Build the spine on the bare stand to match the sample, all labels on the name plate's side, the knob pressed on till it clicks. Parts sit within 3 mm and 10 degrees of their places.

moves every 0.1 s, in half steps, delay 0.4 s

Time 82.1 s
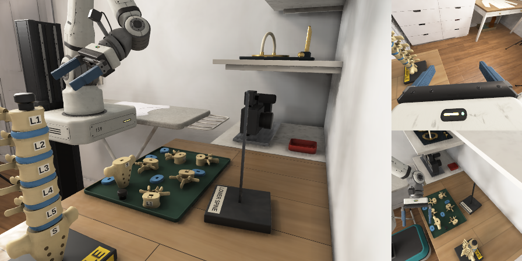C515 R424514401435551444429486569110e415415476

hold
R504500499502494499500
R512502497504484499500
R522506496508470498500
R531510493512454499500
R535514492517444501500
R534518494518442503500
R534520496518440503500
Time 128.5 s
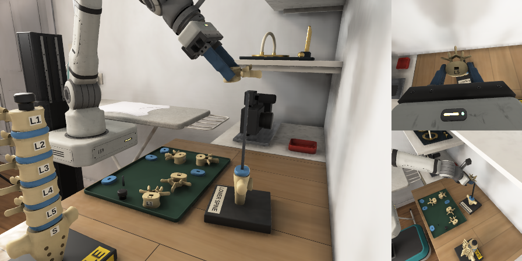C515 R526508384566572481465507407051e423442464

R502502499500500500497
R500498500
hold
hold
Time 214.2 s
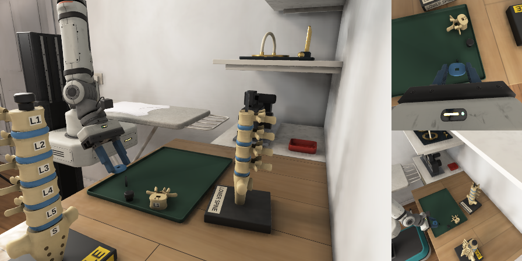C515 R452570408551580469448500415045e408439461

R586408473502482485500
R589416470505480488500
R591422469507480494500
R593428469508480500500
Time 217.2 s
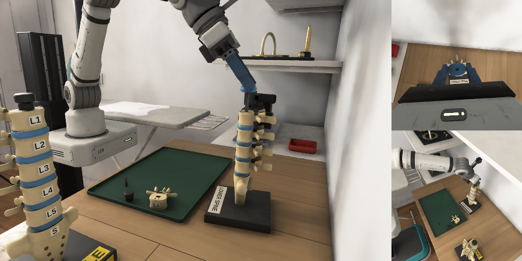C515 R531514379557581486475500403045e434451453

R500506500
hold
hold
hold
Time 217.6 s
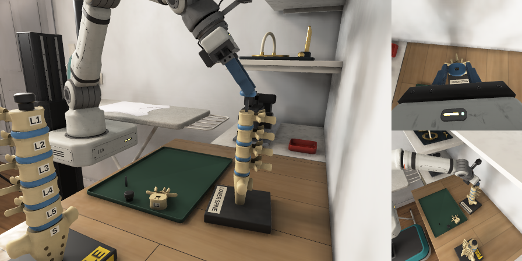C515 R531516379557581486475500403045e434451453

R500518500
R500536500
R502538499
R500526500500500500511
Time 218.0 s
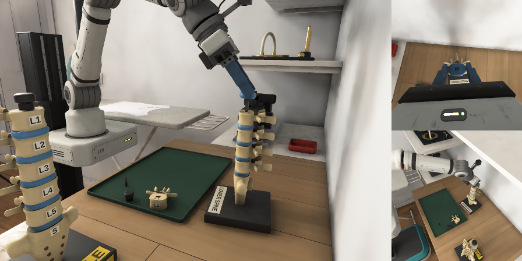C515 R531517379557581486475500403045e434451453

R500514500
hold
hold
hold
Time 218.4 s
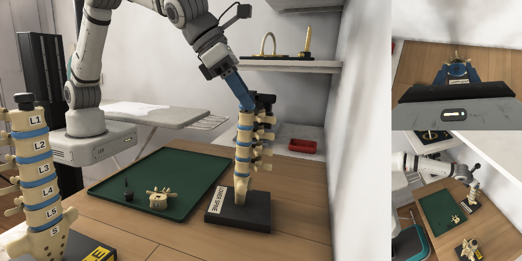C515 R531523379557581486475500403045e435452452

hold
hold
R488482503
R475464507500500500495
R460450512500494500500
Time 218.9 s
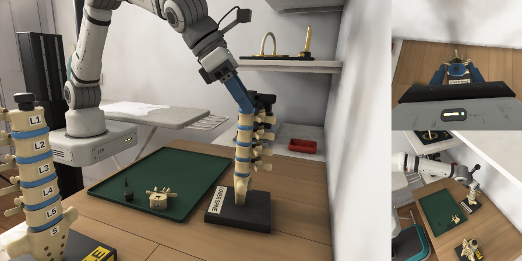C515 R531524379557581486475500403056e435452452

R451454512500486500500
R446476509500476500500
R443502506499466498500
R443526504499460498500
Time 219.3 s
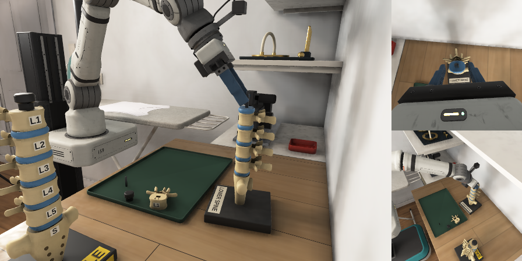C515 R528519380557581486476500403055e433450453

R443542504501456498500
R445554504501450498500
R446560501501444498500
R448564500501440498500
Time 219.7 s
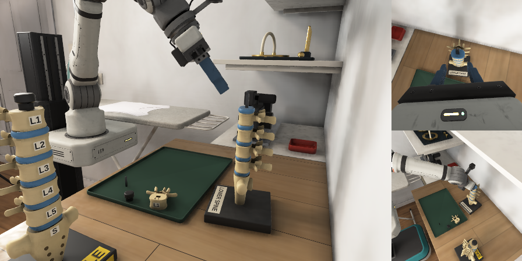C515 R515517381560580499499500400051e425447454

R449566502501438498500
R451570504501438498500
R453570503501438498500
R454572501502438499500
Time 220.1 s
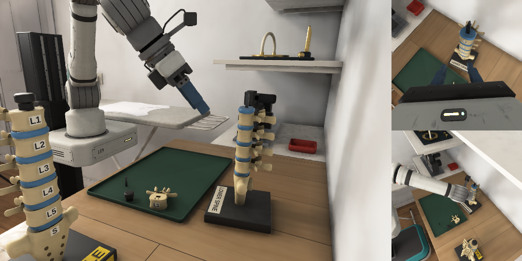C515 R505527382558579520533500405051e424450447

R454576501502438499500
R456582500502438499500
R456586500504440499500
R462586498504444499500
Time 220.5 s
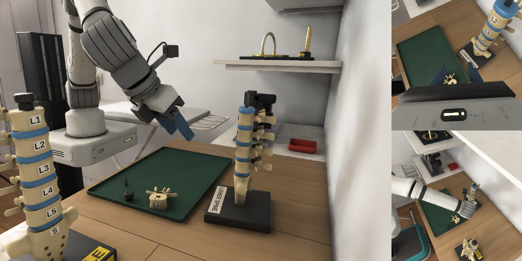C515 R494542383545577545571500429051e427460434

R472580498502454499500
R485562500500470500500
R494540502500486500500
R498518501
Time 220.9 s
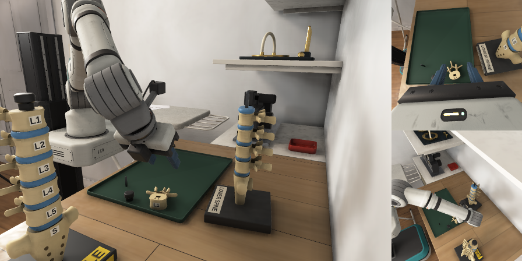C515 R485559382522575562594500467051e432474422

hold
R500500500
hold
R498502501
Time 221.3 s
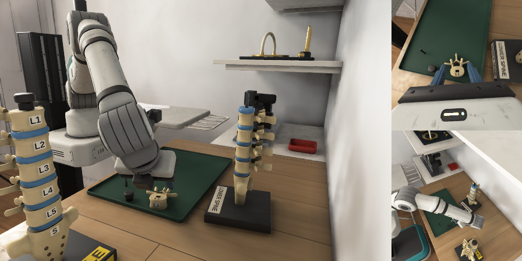C515 R482571382510575566599500486051e436485417

R498512501500494500500
R498524501500490500500
R501536502500492500500
R500540500
R500534500
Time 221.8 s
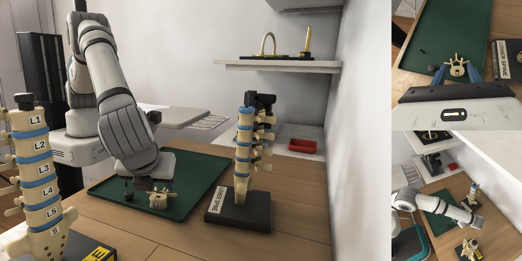C515 R482572382510575565599500486051e436485417

R500526500500500500497
hold
hold
R498500501498500501497
